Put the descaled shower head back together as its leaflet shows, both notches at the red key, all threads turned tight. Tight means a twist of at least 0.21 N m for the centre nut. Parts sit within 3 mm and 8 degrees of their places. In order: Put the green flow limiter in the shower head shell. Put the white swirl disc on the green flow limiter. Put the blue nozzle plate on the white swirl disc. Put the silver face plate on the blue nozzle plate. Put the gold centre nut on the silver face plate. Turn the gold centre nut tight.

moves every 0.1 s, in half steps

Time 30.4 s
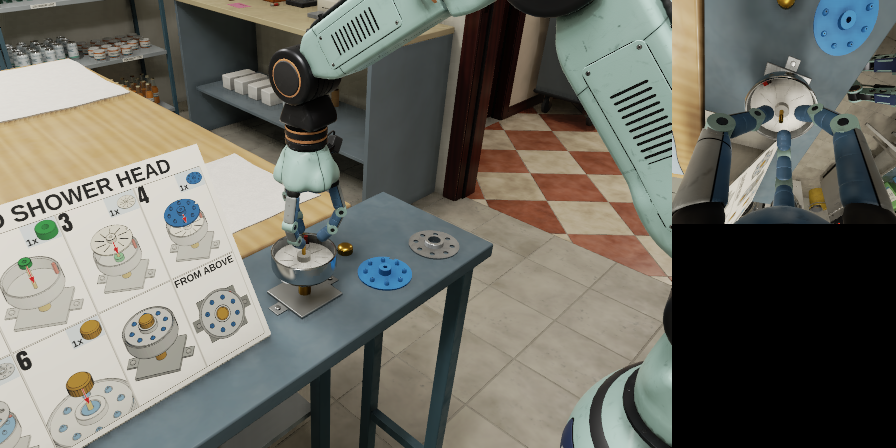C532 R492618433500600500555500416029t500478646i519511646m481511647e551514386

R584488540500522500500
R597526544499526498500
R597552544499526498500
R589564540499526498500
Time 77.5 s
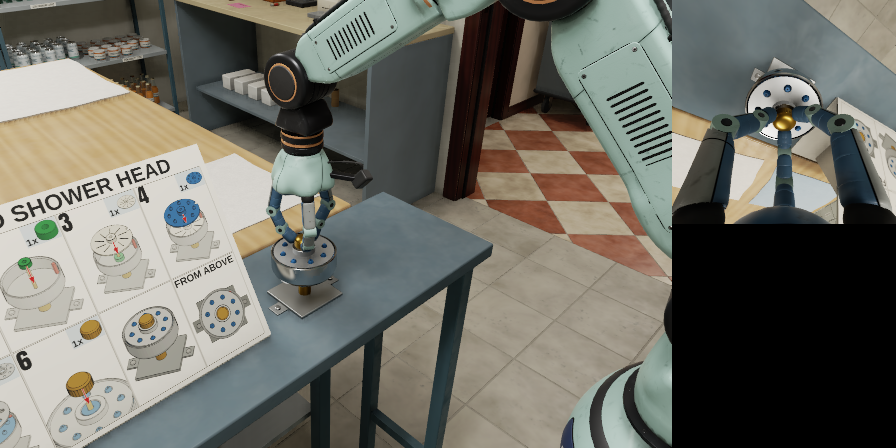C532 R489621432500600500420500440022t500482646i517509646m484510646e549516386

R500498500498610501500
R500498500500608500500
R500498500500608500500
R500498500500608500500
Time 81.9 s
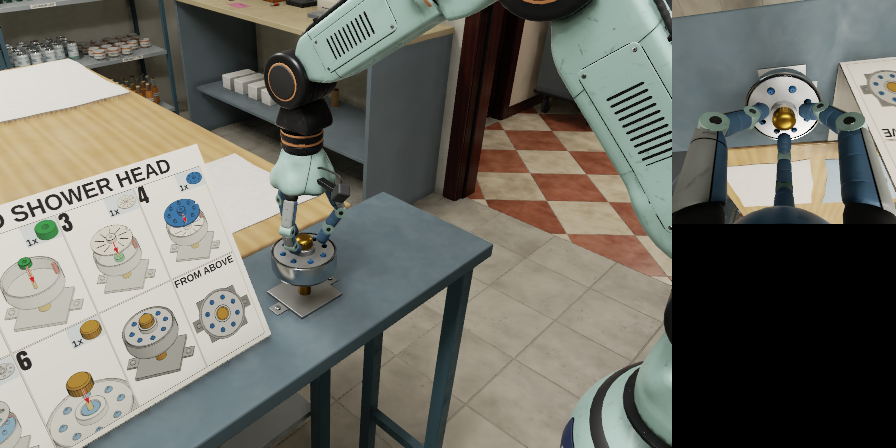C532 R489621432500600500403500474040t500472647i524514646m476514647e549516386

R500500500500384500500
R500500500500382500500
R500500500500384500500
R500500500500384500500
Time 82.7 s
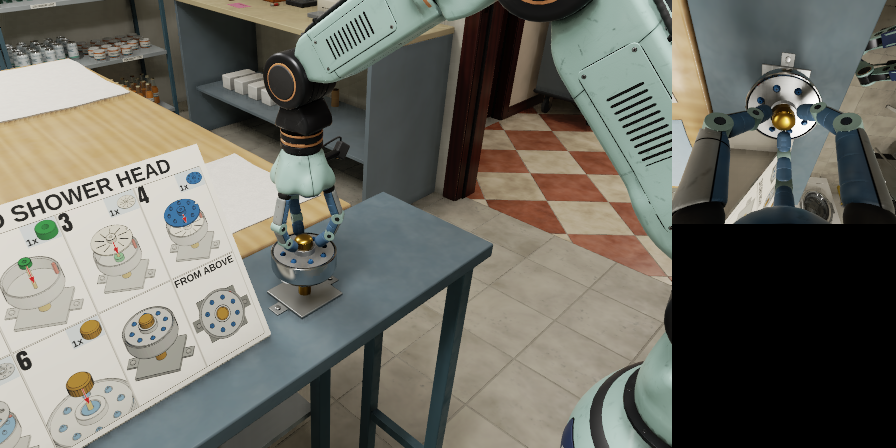C532 R489621432500600500546500411032t500476647i521512646m479512647e549516386

R500500500500434500500t500505500i496498500m505497500
R500500500500476500500t500505500i496498500m505498500
Rt500505500i496498500m505498500
Rt500499500i496498500m501500500
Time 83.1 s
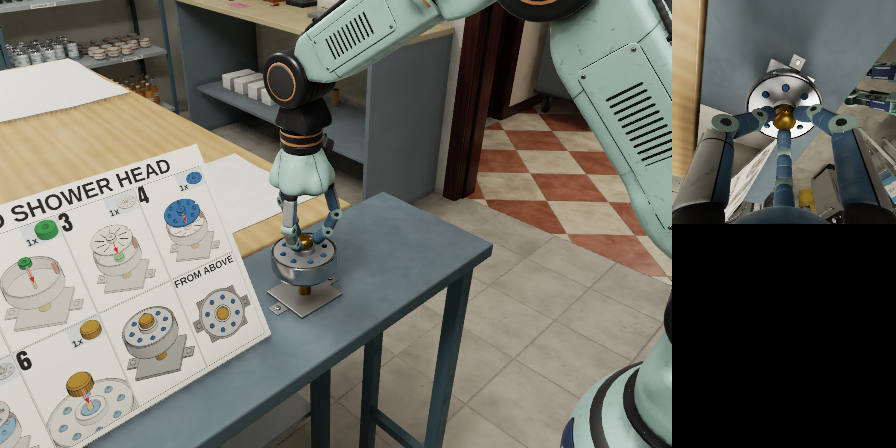C532 R489621432500600500562500422025t500480647i518511647m483510647e549516386

R500500500500508500500t500505498i495497498m506496497
R500500500500542500500t500513494i485491492m516490491
R500500500500580500500t500520490i478487486m524486485
R500500500500598500500
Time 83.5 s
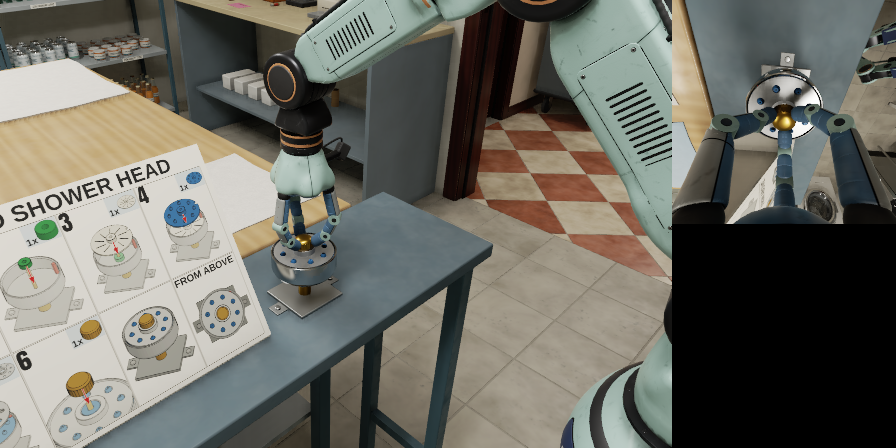C532 R489621432500600500525500403021t500482646i517508646m485510646e549516386

R500498500500598500500t500520489i476488484m524484483
R500498500500598500500t500520489i474488483m525483482
R500498500500600500500i474488484
R500498500498600501500
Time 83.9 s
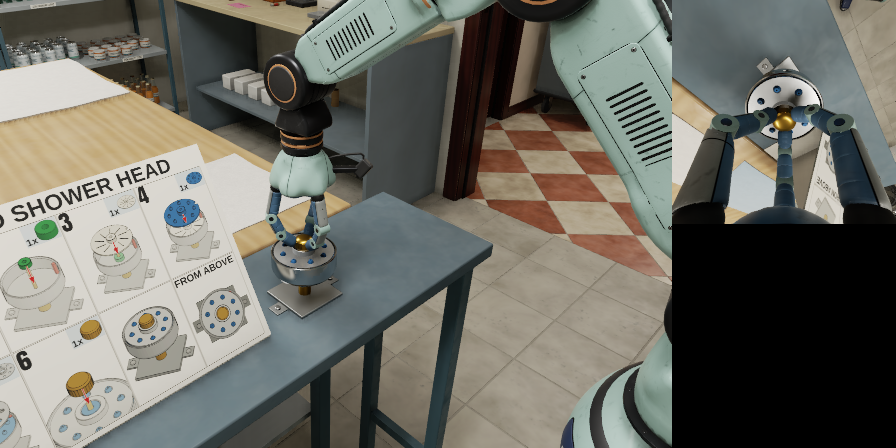C532 R489621432500600500452500412021t500482646i517508646m485510646e549516386

R500498500498600501500
R500498500500600500500
R500496500500600500500
R500498500500600500500i474489484m524482482
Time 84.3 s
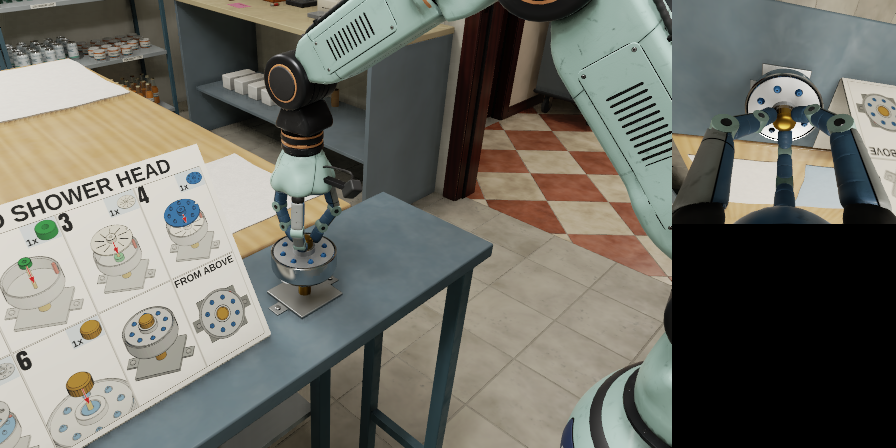C532 R489621432500600500404500471021t500482646i517508646m485510646e549516386

R500498500498598501500
R500496500498600501500
R500498500500600500500
R498498501500600500500
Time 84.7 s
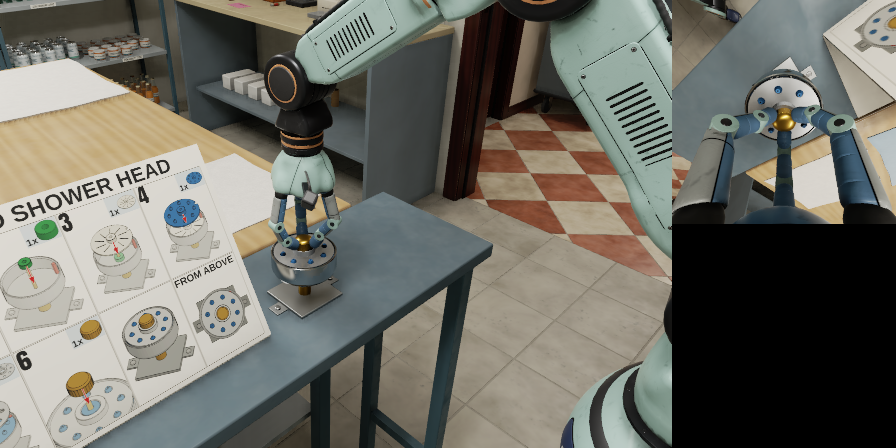C532 R489621431500600500410500544021t500482646i516509646m484509646e549516386

R500496500500600500500
R500496500500600500500
R500498500500598500500
R501498502498584501500
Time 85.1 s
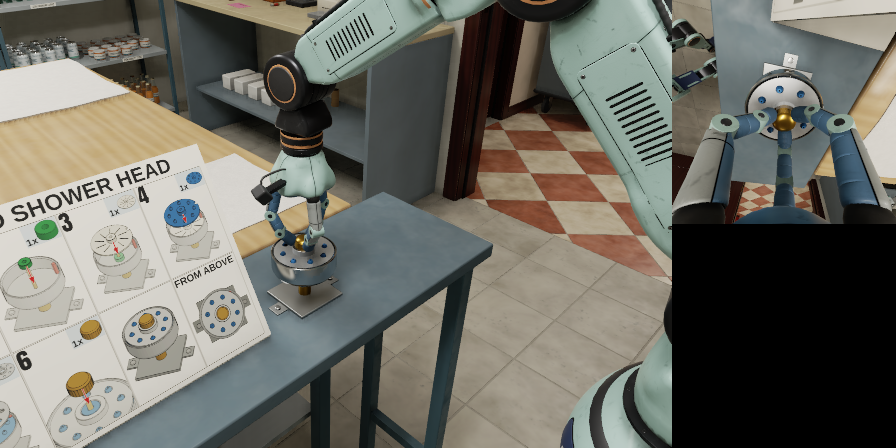C532 R489621431500600500464500593021t500482646i516508646m485510646e549516386

R500496500500570500500
R500496500500564500500
R500496500500562500500t500520490i473492484m523480483
R500496500500562500500
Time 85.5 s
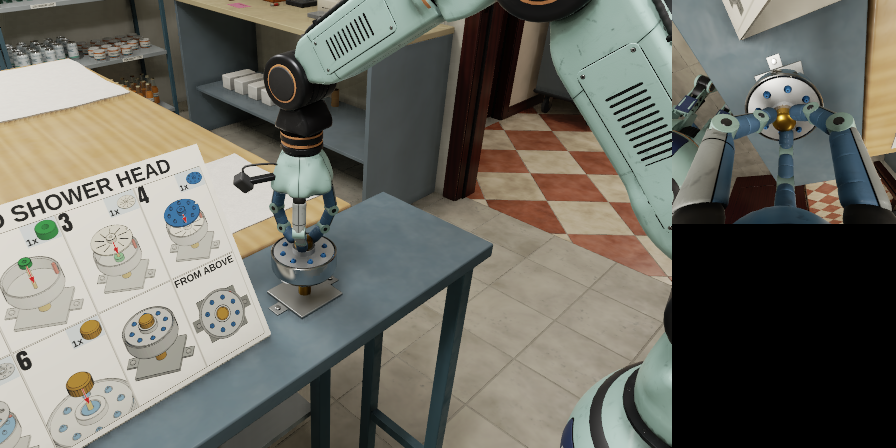C532 R489621432500600500511500599021t500482646i518505645m486512646e549516386

R500496500500560500500i471495484m522478482
R500496500500546500500
R500496500500530500500i470497484m520475482
R500496500500524500500
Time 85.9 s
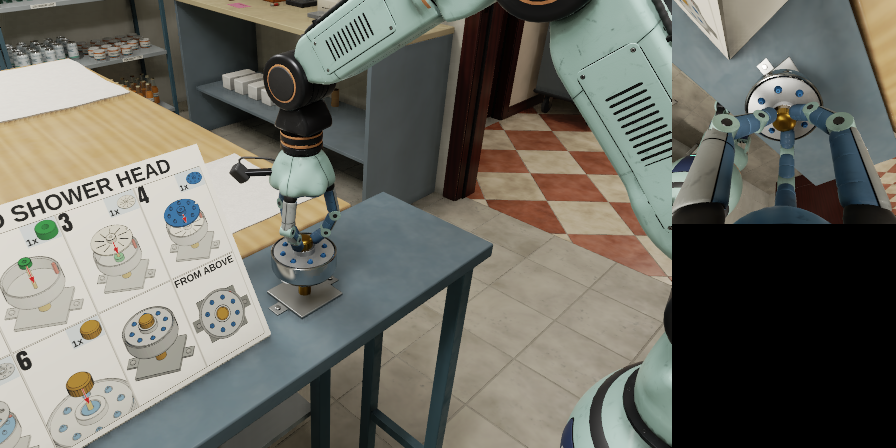C532 R489621432500600500541500591021t500482646i518505645m487513646e549516386

R500496500500522500500
R500496500500522500500i470498484m519474481
R500496500500522500500
R500496500500522500500i470499484m518473482
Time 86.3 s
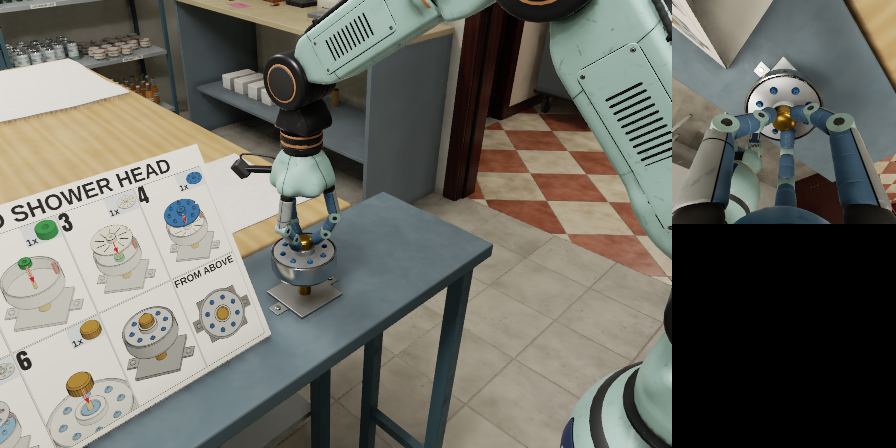C532 R489621432500600500554500584020t500482646i516509645m487513646e549516386

R500496500500522500500
R500500500500500500500i474492485m517472482
R500500500500490500500t501521488i477489485
Ri481486487m519475482
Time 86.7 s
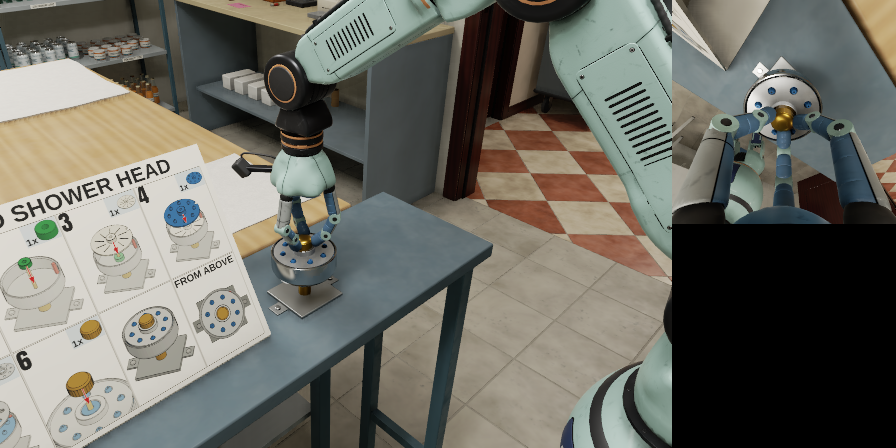C532 R489621432500600500555500583020t500481647i509514644m484508646e549516386

Ri483486488
Ri484485488m521477482
Ri485485489m521478482
hold
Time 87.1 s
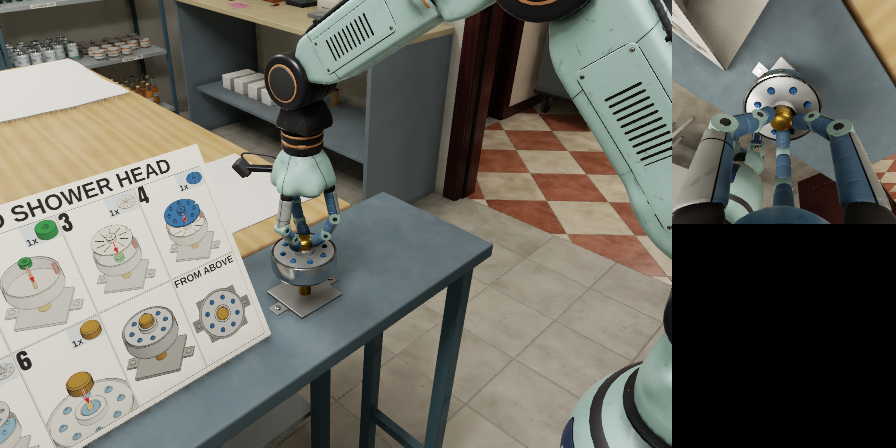C532 R489621432500600500555500583020t500480647i509514644m484508646e549516386

Rt500520489i486488490m522483484
Rt500509496i494493496m510491494
Rt500499500i501500500m499500500
Rt500497500i502501500m497500500
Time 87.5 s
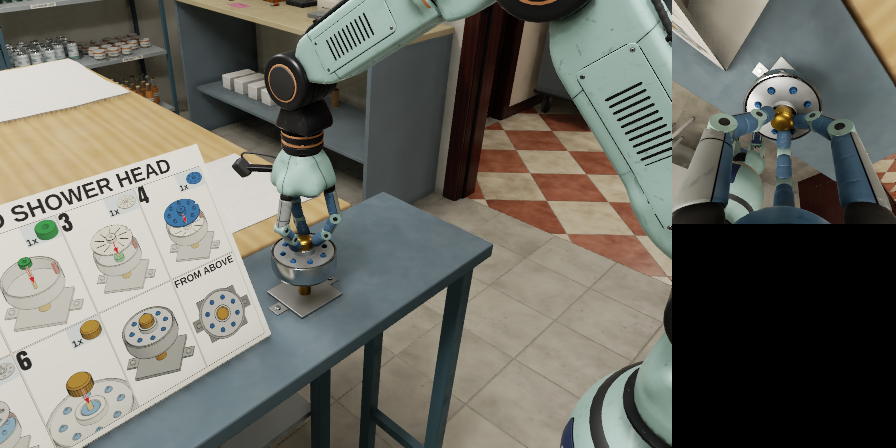C532 R489621432500600500556500583024t500479647i511515645m483510646e549516386

Rt500496500i503502500m496501500
Rt500492500i510502501m492504500
Ri512502501m492505500
Rt500496500i511499501m495504500
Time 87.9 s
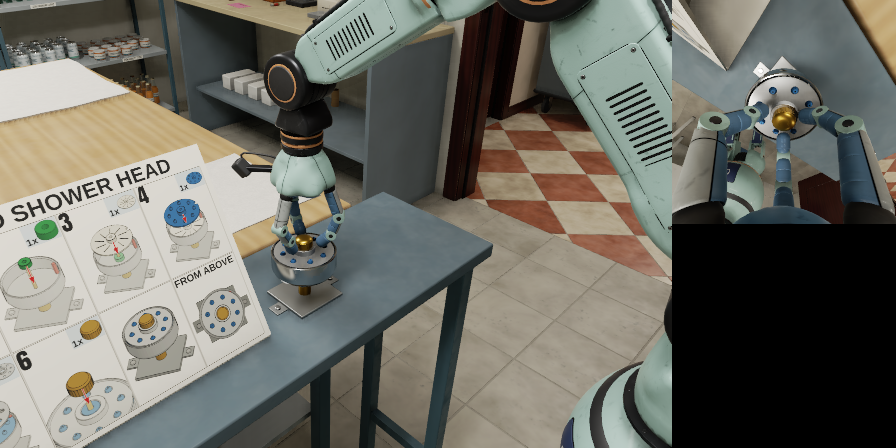C532 R489621432500600500556500583038t500472647i519517645m477513646e549516386

Ri506498501
hold
hold
R500486500t500494500i506503500m494503500
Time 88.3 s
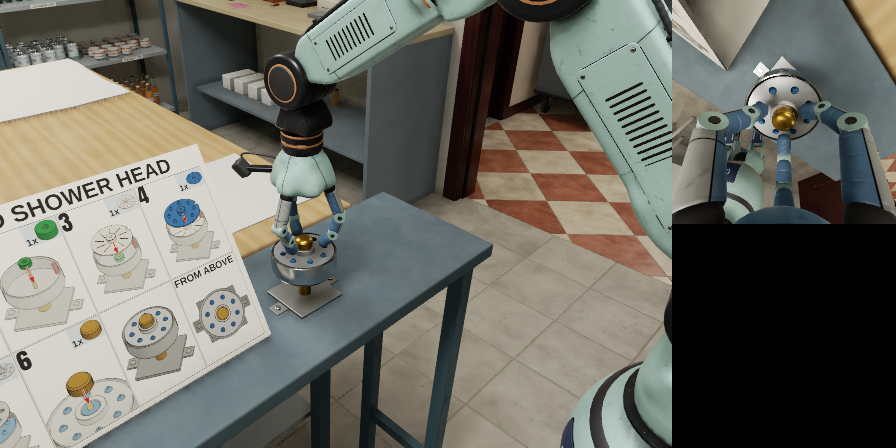C532 R489621432500600500556500583043t500470647i525515646m475515646e549516386

R500468500
R505446496
R513430489
R529426479
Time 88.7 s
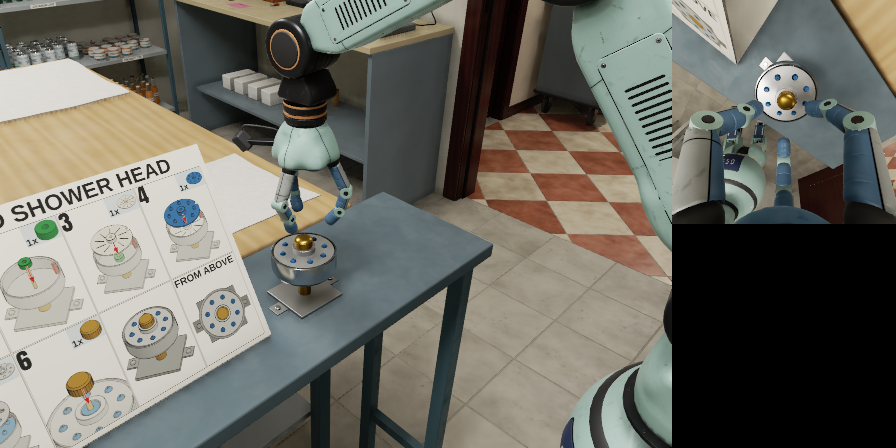C532 R491608430500600500556500583055t500465647i531518646m469517646e553512383

R541432472
R541450472
R532470478
R517488488
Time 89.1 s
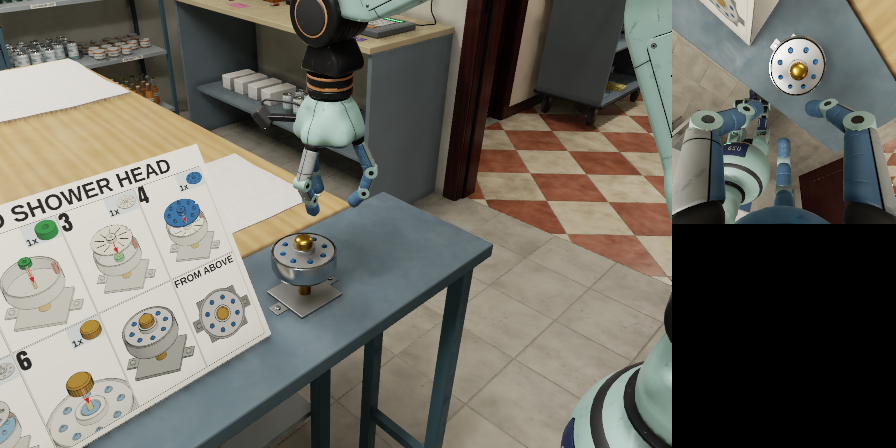C532 R499599424500600500556500583055t500465647i531518646m469518646e562505376

hold
hold
hold
hold
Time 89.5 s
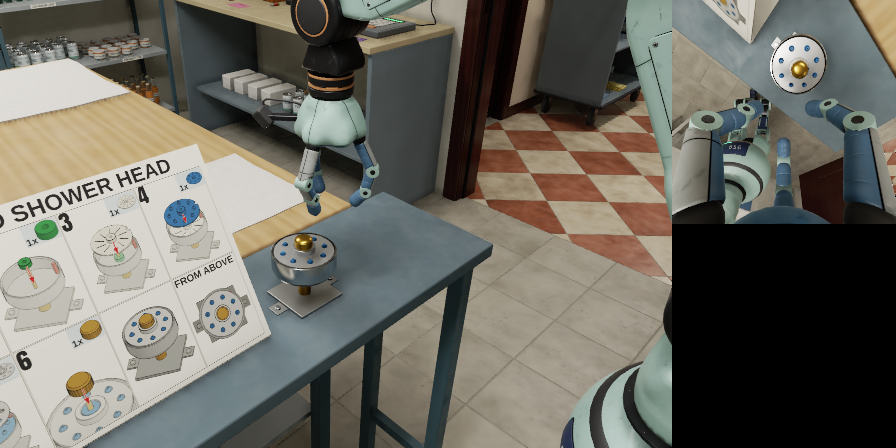C532 R499599424500600500556500583055t500465647i531518646m469518646e563505376

hold
hold
hold
hold
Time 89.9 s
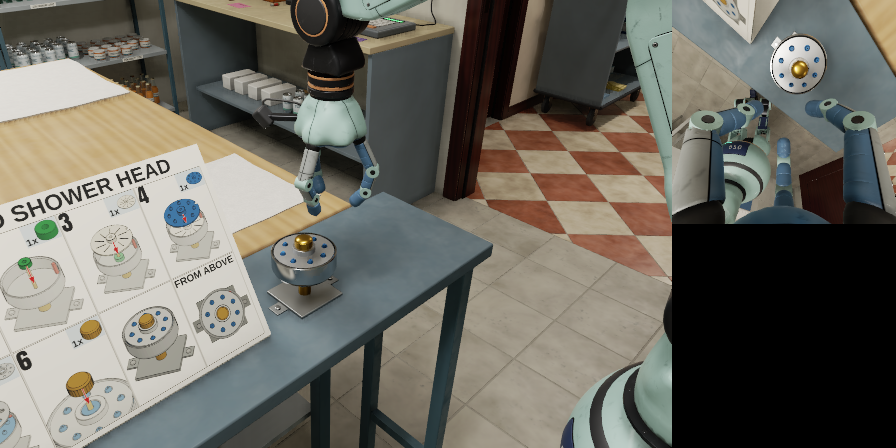C532 R499599424500600500556500583055t500465647i531518646m469518646e563505376

hold
hold
hold
hold
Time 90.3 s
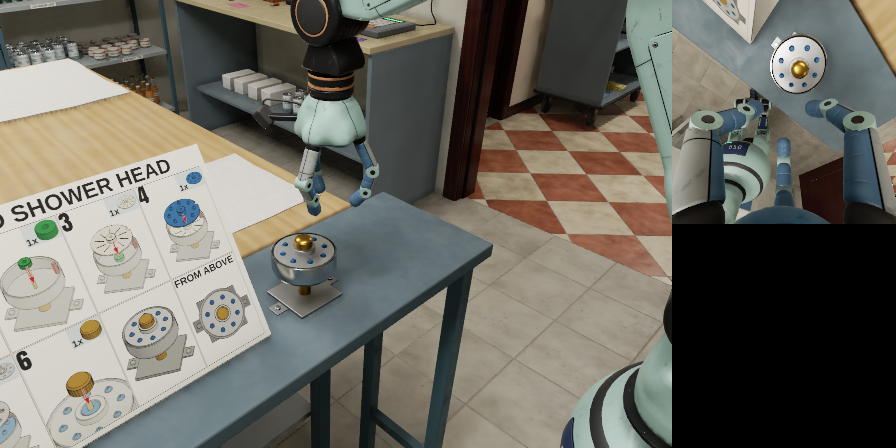C532 R499599424500600500556500583055t500465647i531518646m469518646e563505376

done
